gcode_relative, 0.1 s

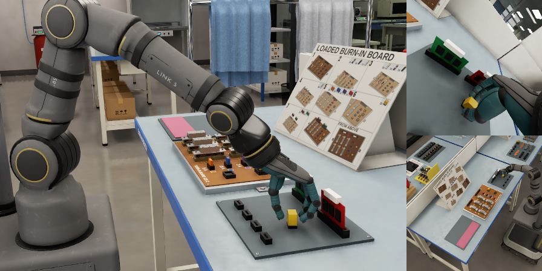R 475 -203 830, 0 0 -100, 95 -31 0, 25, tips 13 20 104, 18 58 105, 3 58 105. Base. Camera 143 -912 1185, 23 94 -26, 97 -25 -3

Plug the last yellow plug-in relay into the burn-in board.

G91 G1 X0.0 Y0.0 Z0.0 A0.0 B0.0 C0.0 S19.9
M100 (thumb) 0.0 2.5 0.0
M100 (index) 0.0 -2.5 0.0
M100 (middle) 0.0 -2.4 0.0
